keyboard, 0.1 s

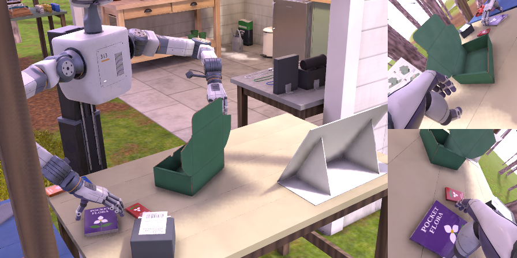R -350 854 1285, 2 100 1, 98 -2 21, 96, tips 15 -23 117, 21 116 118, 4 117 119, -13 117 115, -29 114 95. L 46 726 1773, 1 99 -14, -7 14 99, 36, tips 15 -22 124, 21 -72 125, 4 -73 125, -13 -73 122, -27 -75 109. Base. Camera 880, -2 40 92, 100 5 0

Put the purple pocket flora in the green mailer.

R> a1 f5 L> x1
